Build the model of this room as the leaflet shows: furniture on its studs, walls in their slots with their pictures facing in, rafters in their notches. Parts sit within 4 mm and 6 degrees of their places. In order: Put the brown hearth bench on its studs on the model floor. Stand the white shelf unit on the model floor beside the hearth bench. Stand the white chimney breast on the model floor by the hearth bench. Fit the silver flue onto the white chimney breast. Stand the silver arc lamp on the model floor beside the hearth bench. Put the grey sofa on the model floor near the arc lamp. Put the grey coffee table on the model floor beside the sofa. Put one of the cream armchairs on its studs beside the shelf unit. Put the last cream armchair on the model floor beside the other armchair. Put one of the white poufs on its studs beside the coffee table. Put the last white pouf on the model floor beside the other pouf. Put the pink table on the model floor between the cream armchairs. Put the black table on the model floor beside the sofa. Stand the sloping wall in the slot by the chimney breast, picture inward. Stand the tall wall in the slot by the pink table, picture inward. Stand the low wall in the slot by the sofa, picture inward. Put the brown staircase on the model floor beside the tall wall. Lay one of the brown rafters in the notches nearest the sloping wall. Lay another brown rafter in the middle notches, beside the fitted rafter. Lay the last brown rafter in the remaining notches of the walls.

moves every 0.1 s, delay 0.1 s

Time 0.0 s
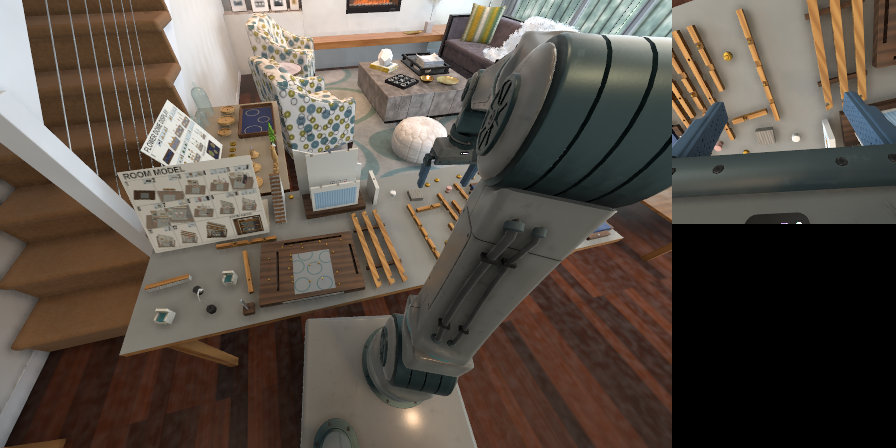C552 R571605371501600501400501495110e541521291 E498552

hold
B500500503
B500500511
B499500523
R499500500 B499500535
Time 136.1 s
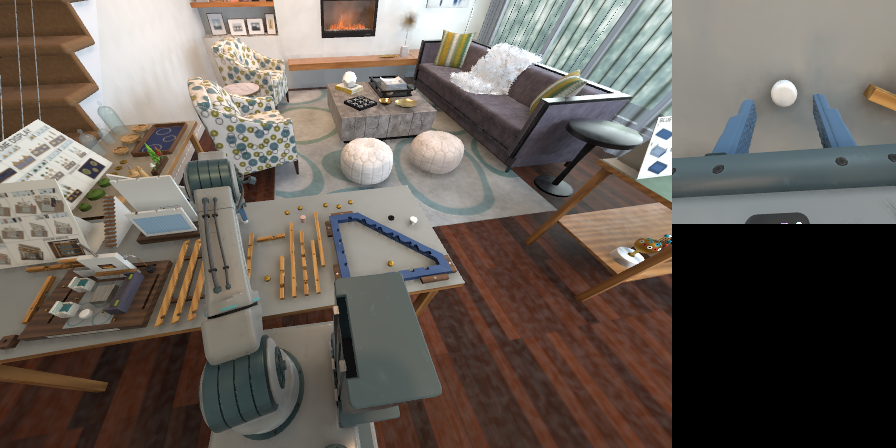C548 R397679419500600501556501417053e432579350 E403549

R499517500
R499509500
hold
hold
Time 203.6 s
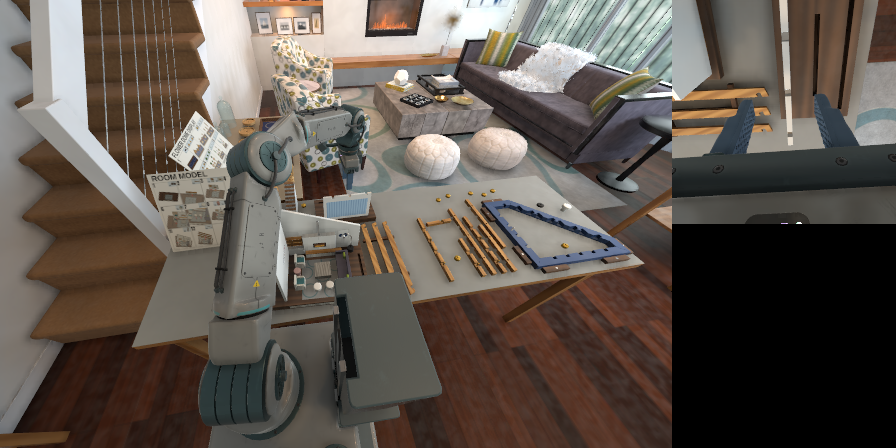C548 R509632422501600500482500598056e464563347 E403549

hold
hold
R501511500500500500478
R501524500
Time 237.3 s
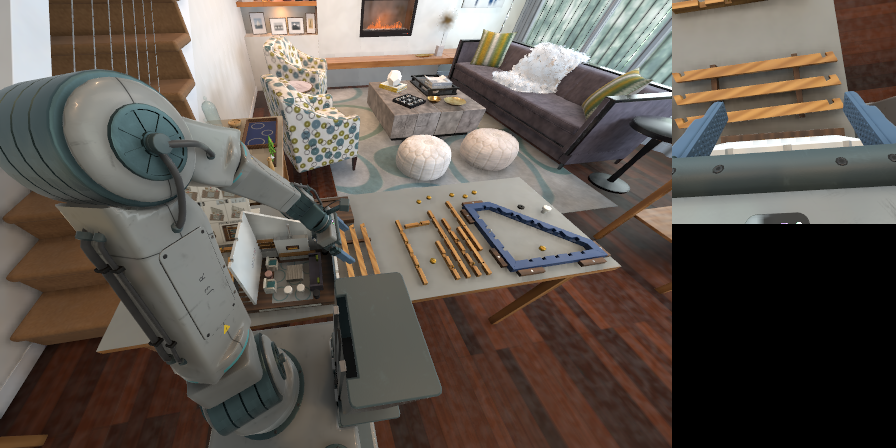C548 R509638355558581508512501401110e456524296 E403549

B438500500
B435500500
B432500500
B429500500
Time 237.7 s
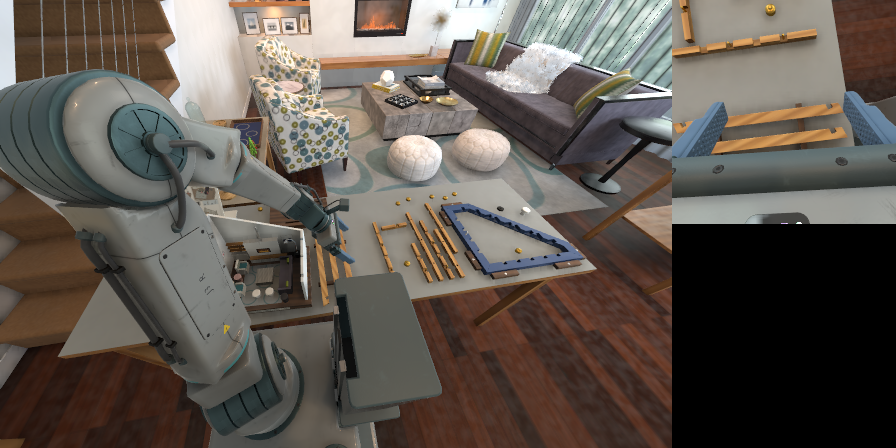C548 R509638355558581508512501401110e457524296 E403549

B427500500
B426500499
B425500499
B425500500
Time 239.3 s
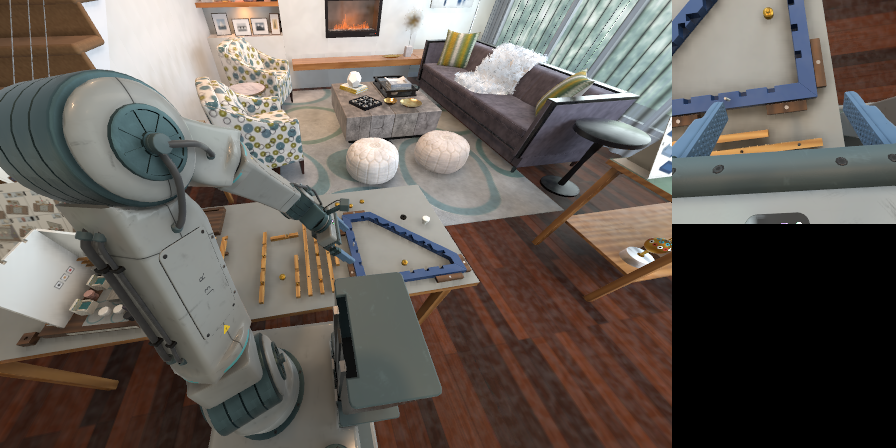C548 R509638355558581508512501401110e455524296 E403549

B468500500
B475500500
B481500500
B487500500
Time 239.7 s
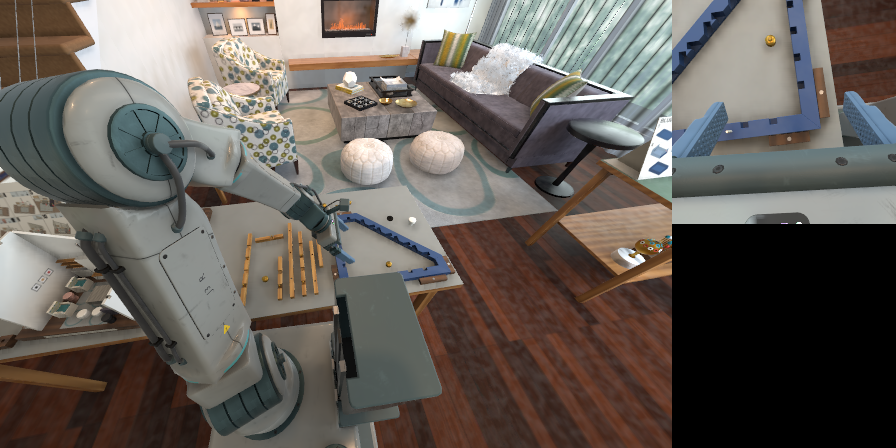C548 R509638355558581508512501401110e453524296 E403549

B494500500
hold
hold
hold
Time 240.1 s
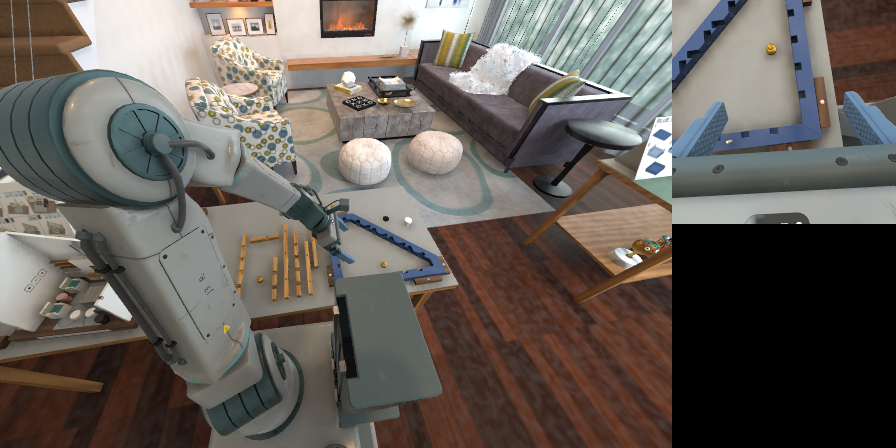C548 R509638355558581508512501401110e453524296 E403549

hold
hold
R498500500500499500460
R487502498497496501460
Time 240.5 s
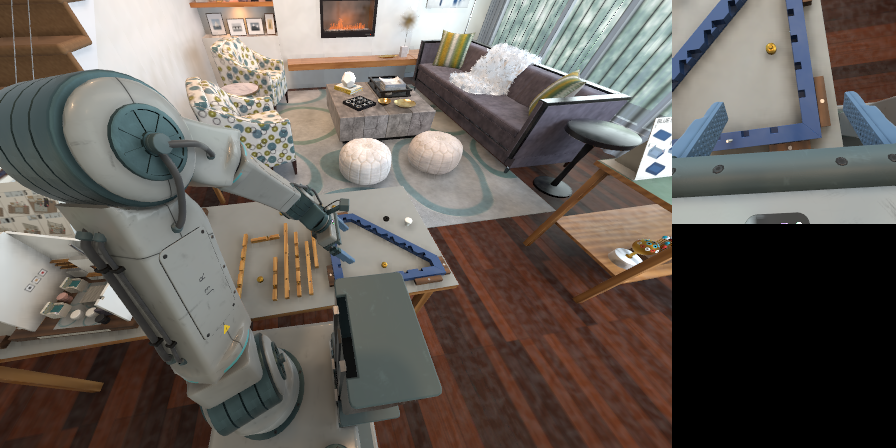C548 R508638355558581508513501401098e453524296 E403549

R472504496494492503460
R455507495491487505486
R444509493489484506500
R438509493488482507500
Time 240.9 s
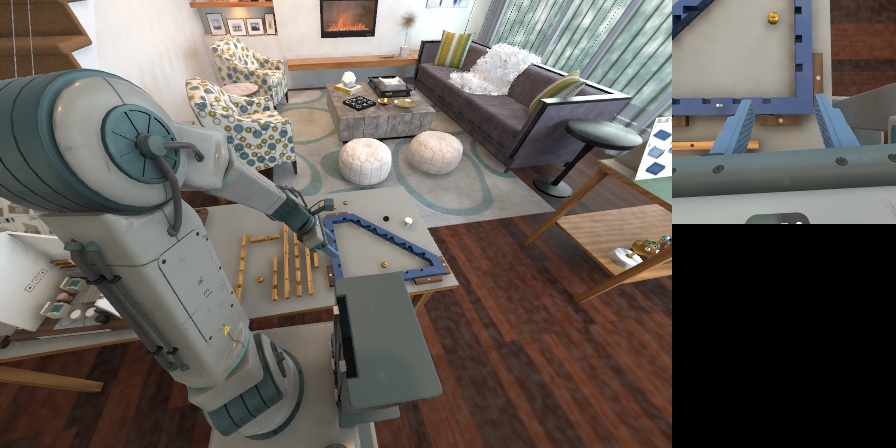C548 R491640353551585507530490405057e452523292 E403549

R437509492488481507500
R437510492489480508500
R436510492489480508500
R436510493490480508500
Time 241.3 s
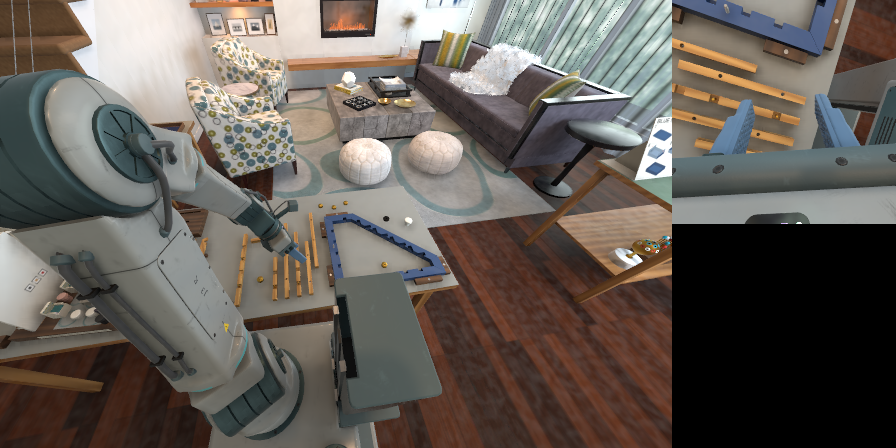C548 R464644349541591506557480420057e449523290 E403549

R435510493491479508500
R435510493491479508500
R436509493491479509500
R436509493492479509500
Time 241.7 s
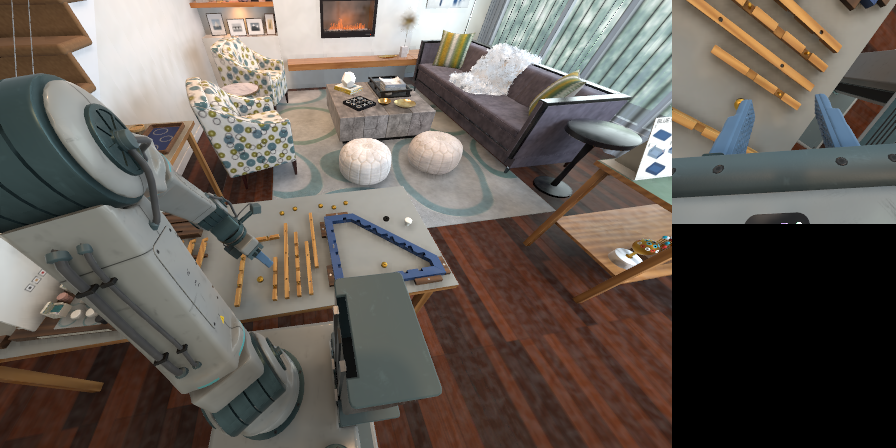C548 R437649346529596504580478445057e443525292 E403549

R436509492494479509500
R435510492494478508500
R435510493495478508500
R435509494495478509500
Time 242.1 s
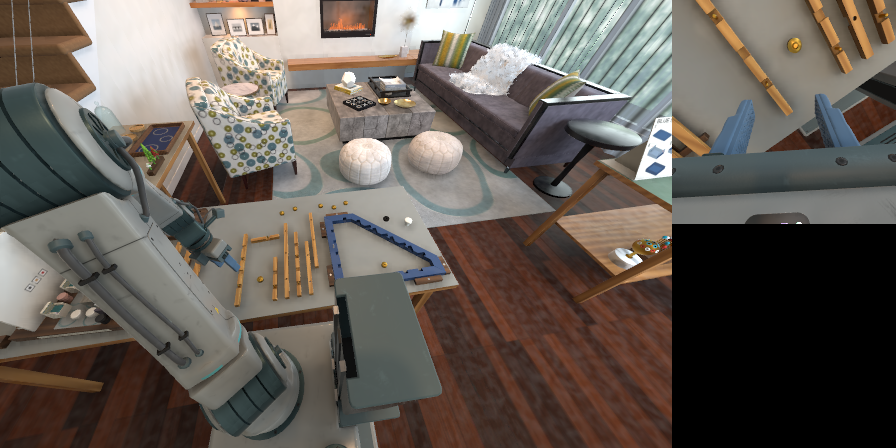C548 R409653342517598503595484475057e435528295 E403549

R436509493496478509500
R437509493497478509500
R439508493498480509500
R451506495498484507500
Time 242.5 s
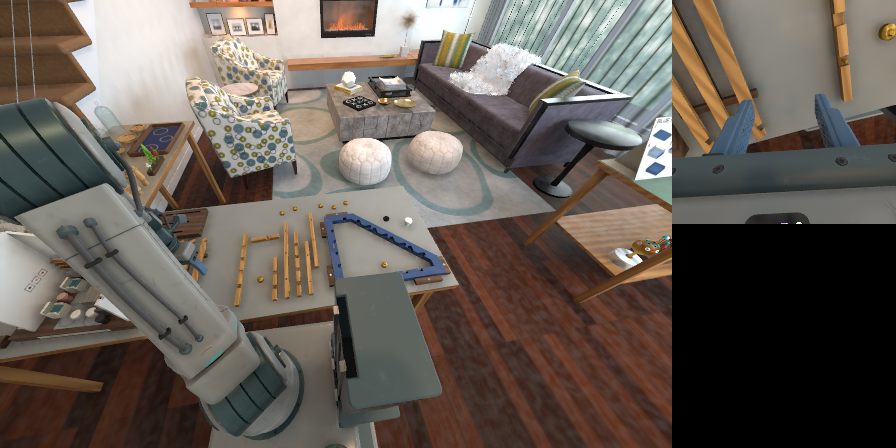C548 R383656338505600501600495507057e427532300 E403549

R466505497499488505500
R482503499
R494501500500498502500
hold
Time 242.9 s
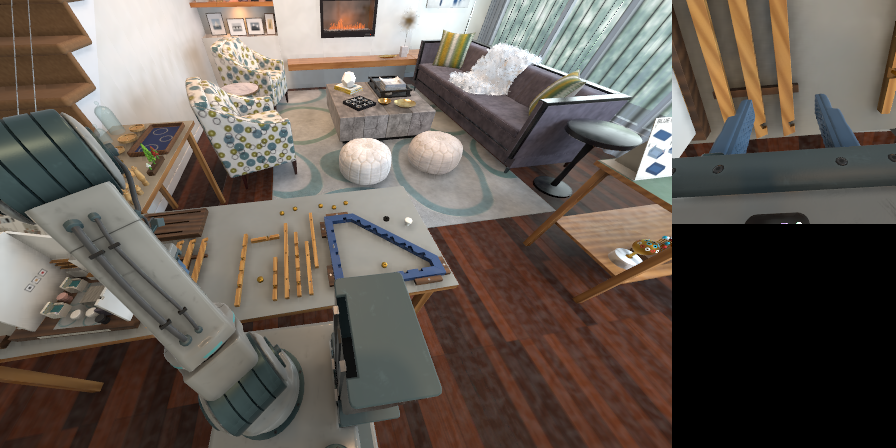C548 R373657337500600501598500518057e424535303 E403549

hold
hold
hold
R500499500500500500488
hold
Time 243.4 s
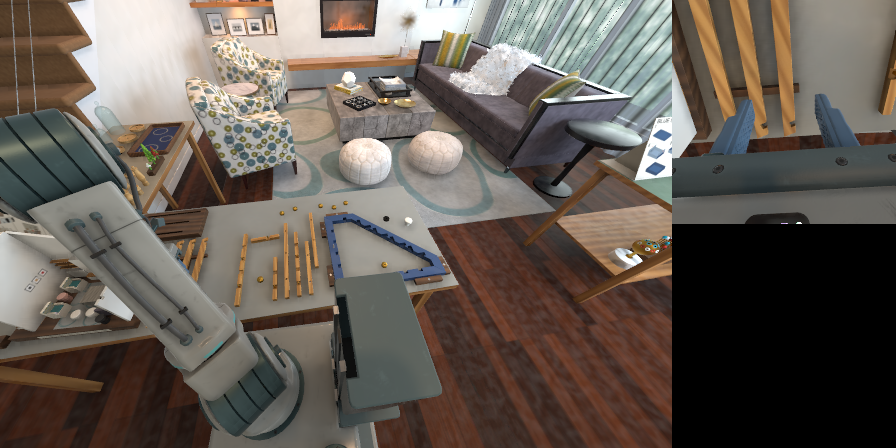C548 R373657337500600500598500518055e425535303 E403549

R500500500
hold
R500504507
R498511518
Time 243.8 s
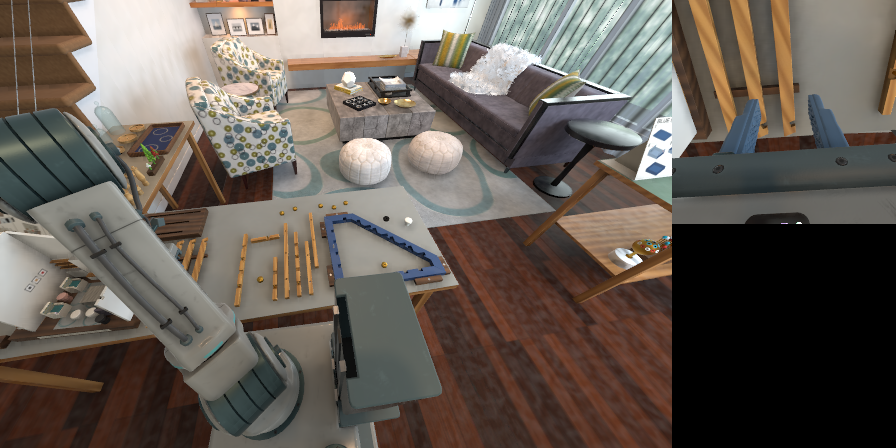C548 R373658338500600501598500518045e424535304 E403549

R496522529
R495533535500501500500
R497540529
R498543514
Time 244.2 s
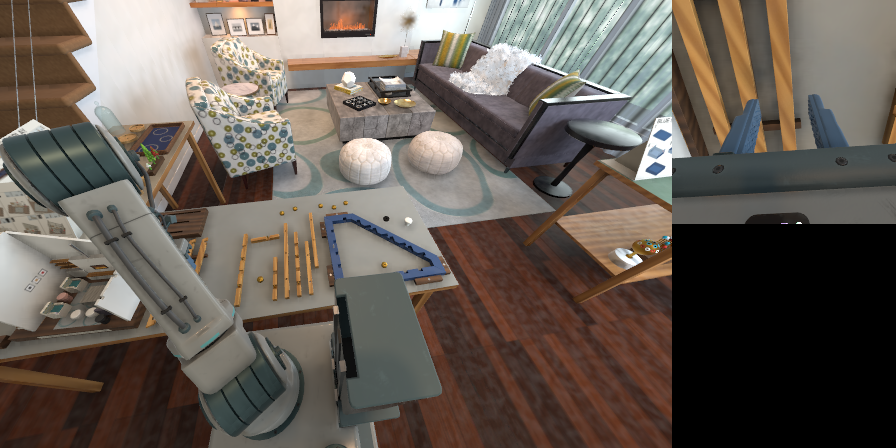C548 R372671351500600500599500517045e418545315 E403549

R500538503
R500528500
R500516500
hold
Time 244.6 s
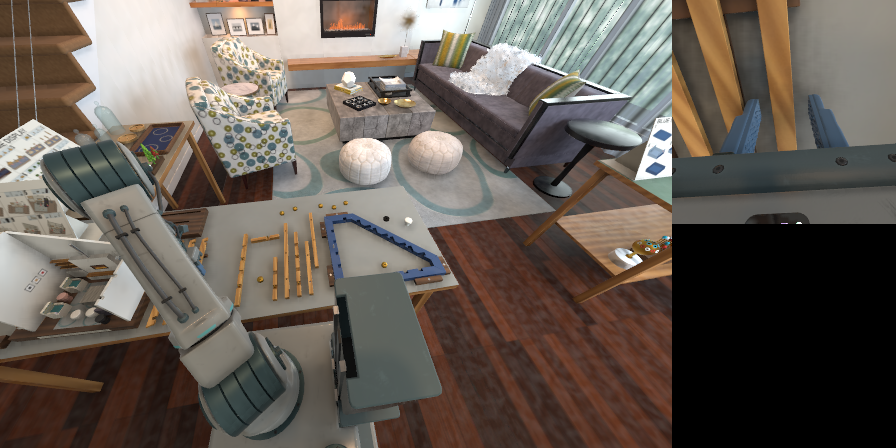C548 R372683352500600500599500517045e413553320 E403549

hold
hold
R500500500500500500460
R500500500500500500460
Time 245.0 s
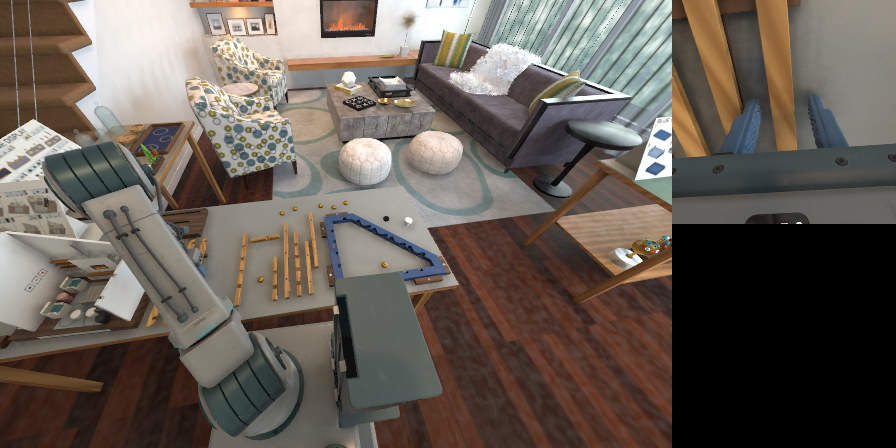C548 R372683352500600500599500517039e413553320 E403549

R500500500500500500461
hold
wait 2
R500491500
R500479500
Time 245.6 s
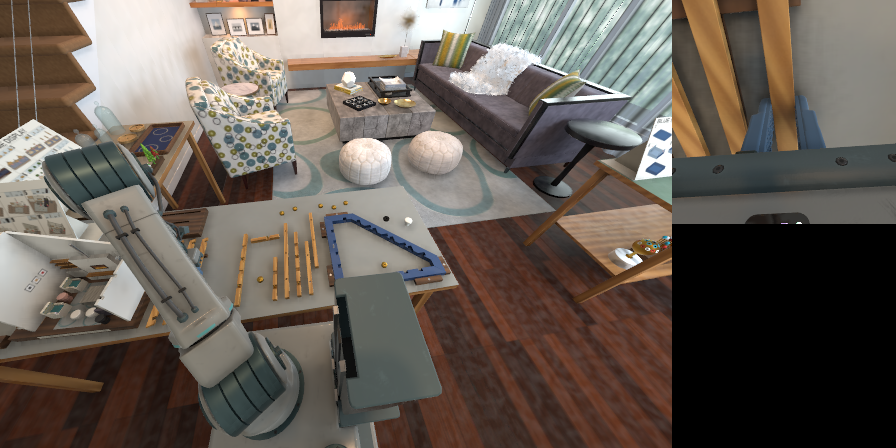C548 R372683352500600500599500517019e413552320 E403549

R500462499
R499450499501501500500
R497442500502503500500
R495438500503505500500
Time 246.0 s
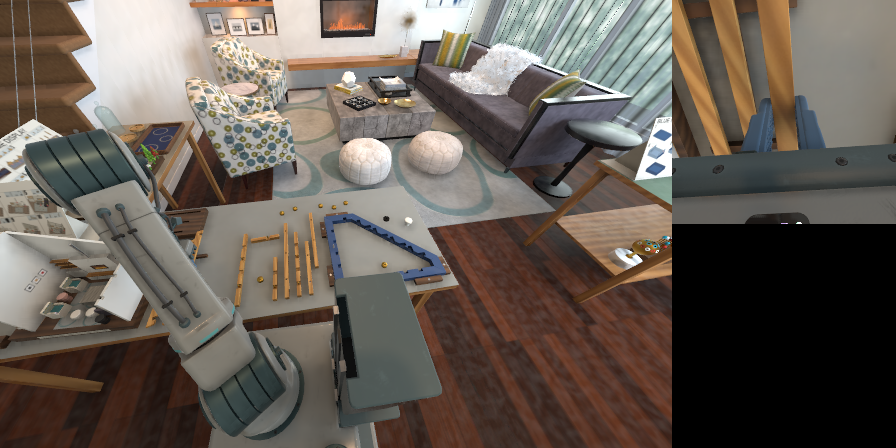C548 R371666352499600502599500516019e421541312 E403549

R491437500505507500500
R487438500508510501500
R479442499512516503500
R472448500517521506500
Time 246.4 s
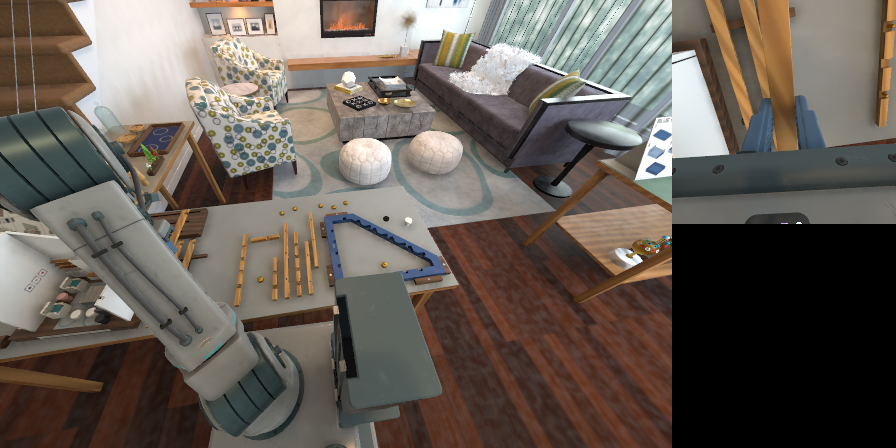C548 R367639352498599511600501503019e427532298 E403549

R467464500520525508500
R464479500522527511500
R463489500522528514500
R463492499522527516500
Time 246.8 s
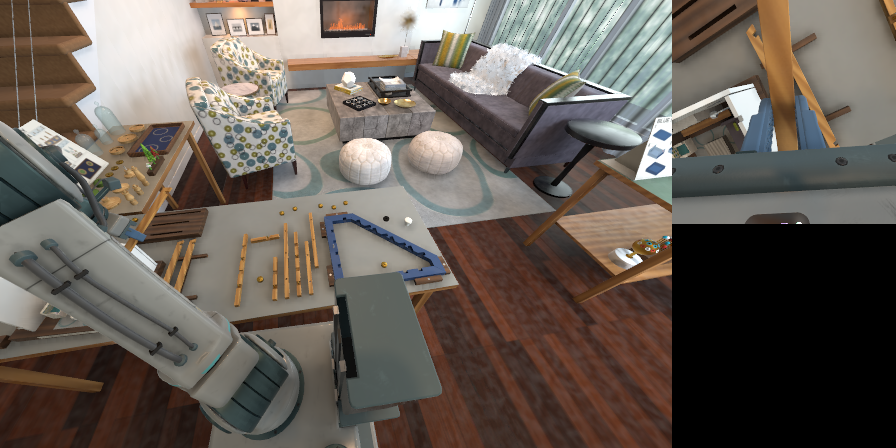C548 R353625351495591541593519469019e421530285 E403549

R463493498522525519500
R462493498522523521500
R463492498521522523500
R463492498521521525500
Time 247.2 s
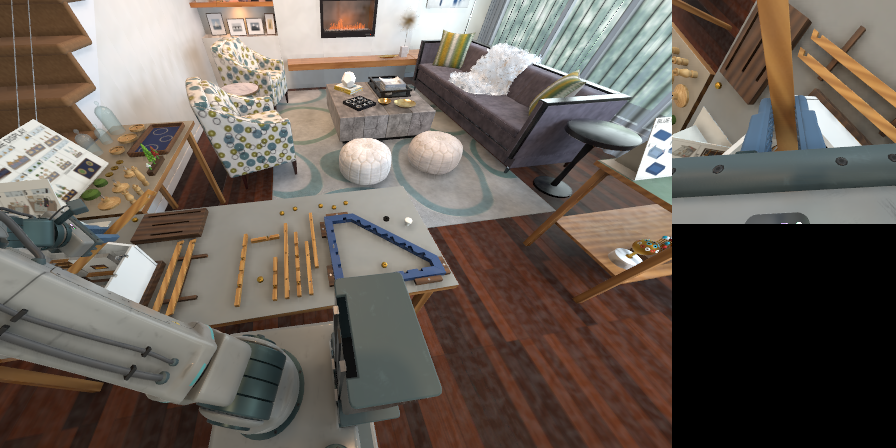C548 R337622350490572569567556451019e408536272 E403549

R463491498521518526500e461531458
R463491497521516527500e461537457
R463490497521514529500e462541460
R464491497521512530500e463547464
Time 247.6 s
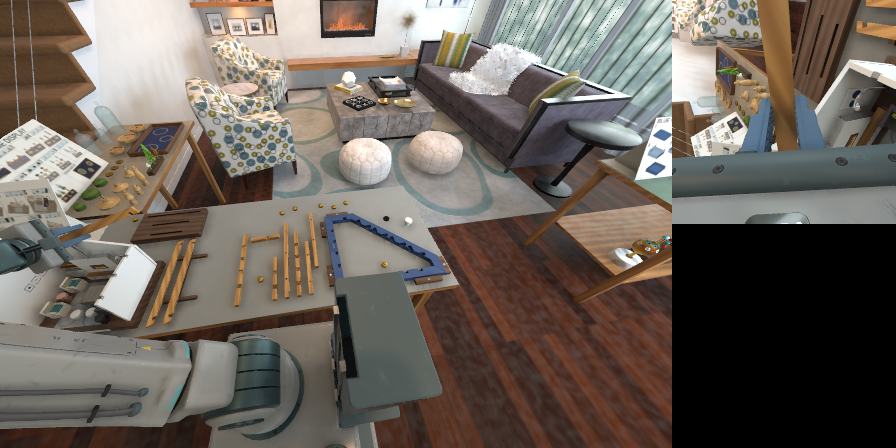C548 R321618348488545589525588459019e392550255 E403549

R464495496521509531500e465554467
R464502495520506531500e466561473
R469516495517503528500e469563481
R476529496514502522500
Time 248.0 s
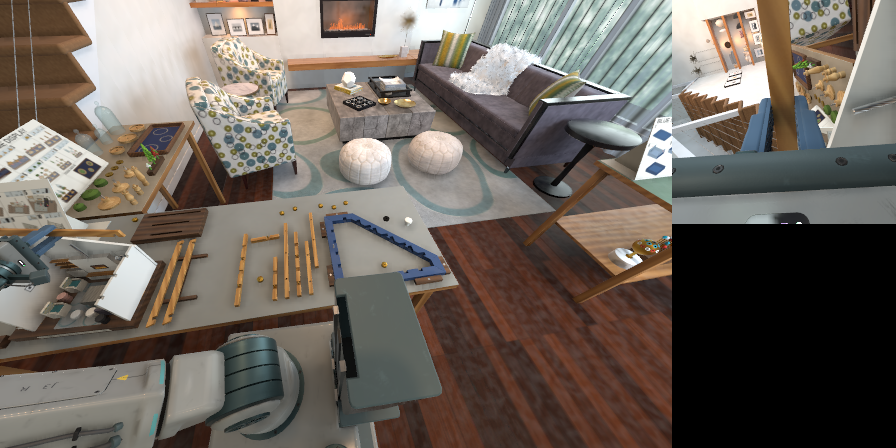C548 R305617346486512598479597485019e378575244 E403549

R487530498509501513500
R496524500503500505500
R501512501
hold
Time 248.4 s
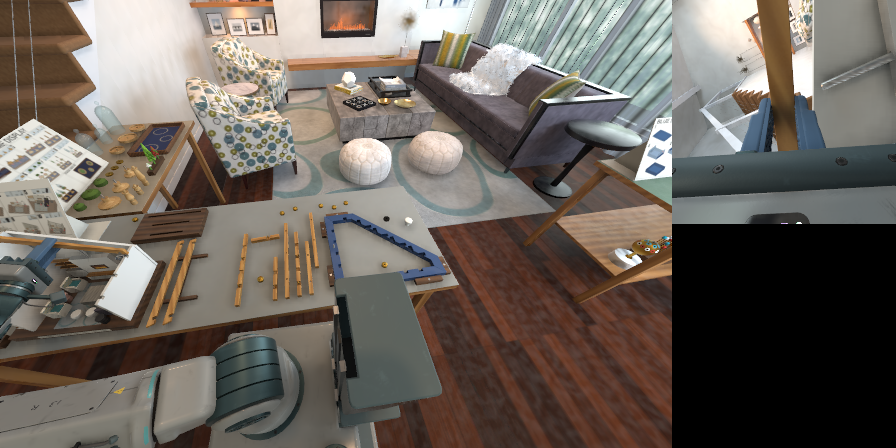C548 R301628345486500599463593495019e373588242 E403549

hold
hold
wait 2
R500501500
R499503500
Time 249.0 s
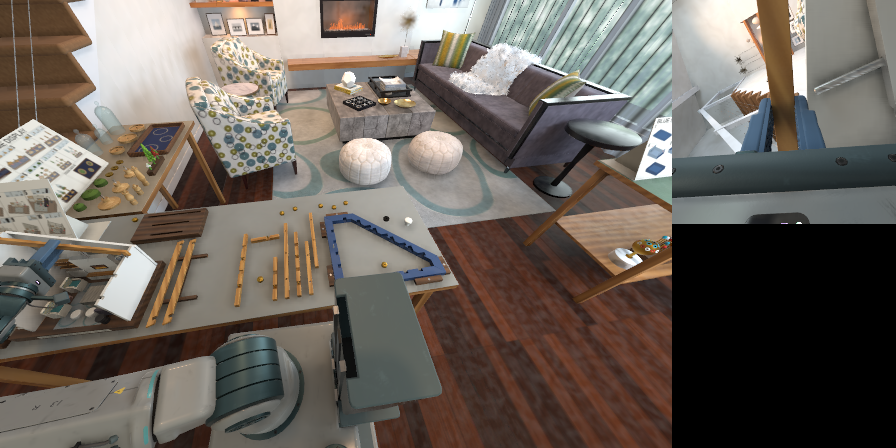C548 R301629345486500599463593495019e373588243 E403549

R499505500
R499505500
R500505500
R500506500
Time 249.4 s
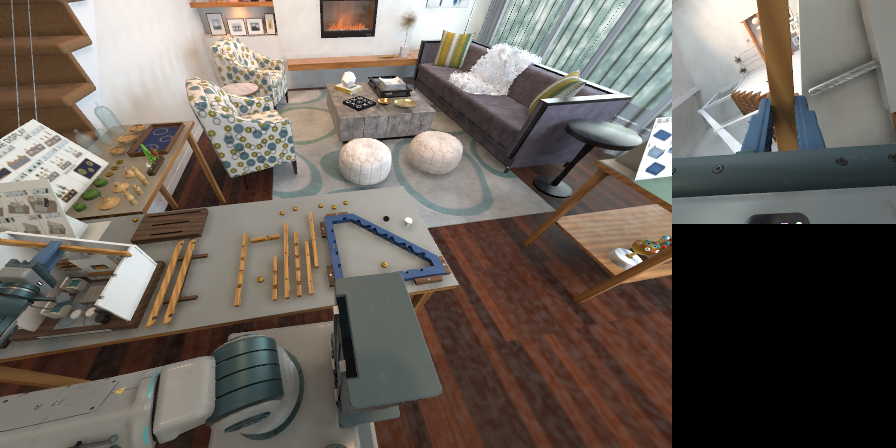C548 R300631345486500599463593495019e372590243 E403549

R500506500
R500505500
R500503501
R500502503
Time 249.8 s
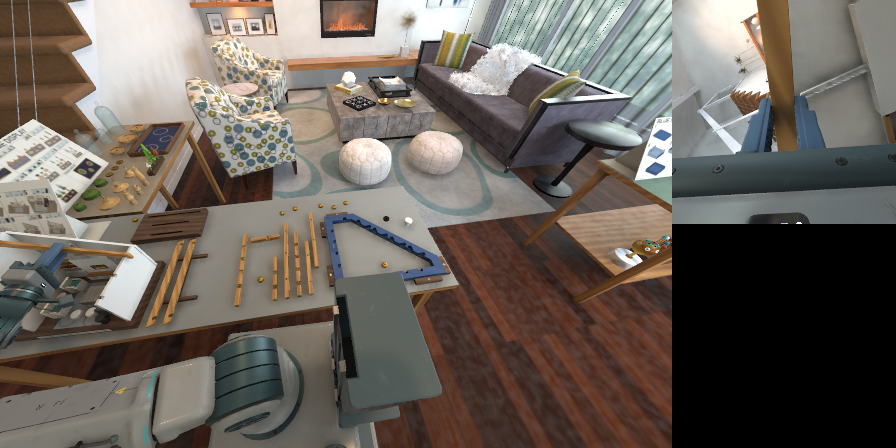C548 R300633345486500599463593495019e372591243 E403549

hold
R500501500
R500501498
R501501497
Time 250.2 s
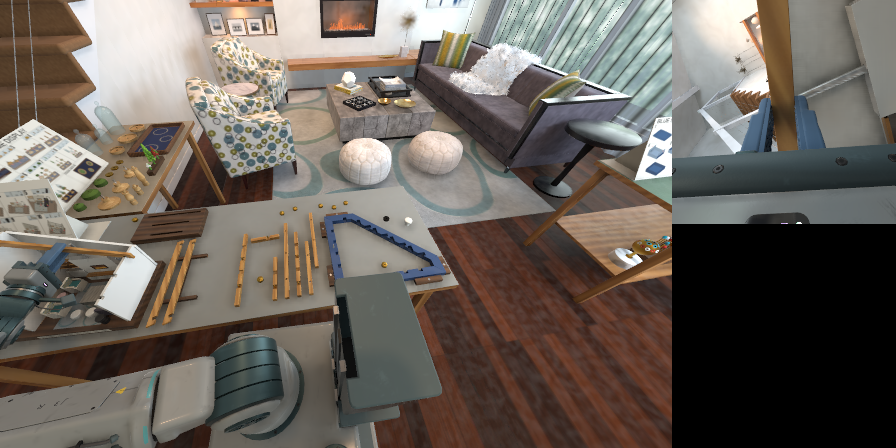C548 R300634346486500599463593495019e372592243 E403549

R501501497
hold
R500501499
R500502500
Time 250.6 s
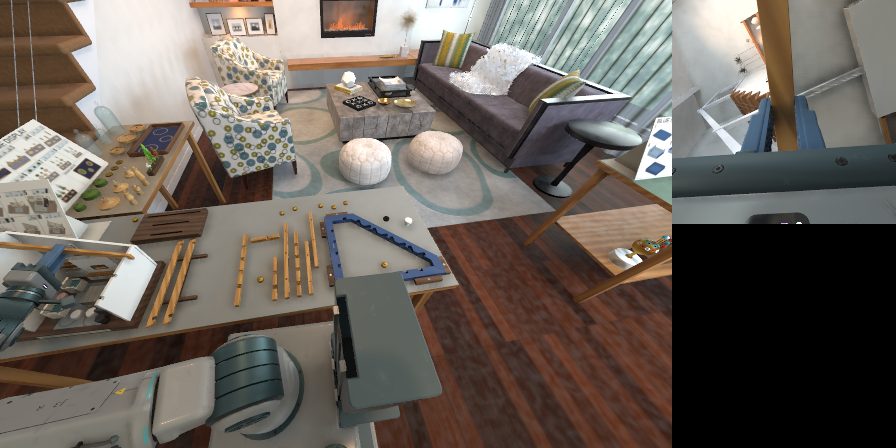C548 R301634345486500599463593495019e372592243 E403549

R500504501
R500505501
R501504501
hold
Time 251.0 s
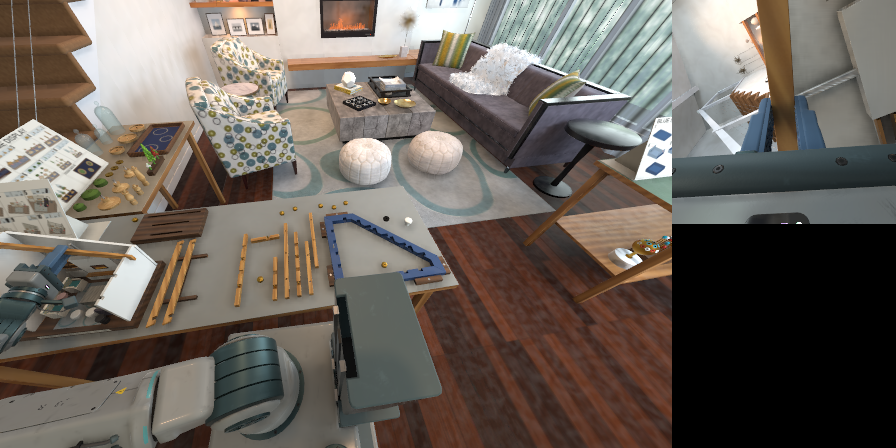C548 R301636345486500599463593495019e372593243 E403549

hold
hold
R500501500500500500522
hold
hold
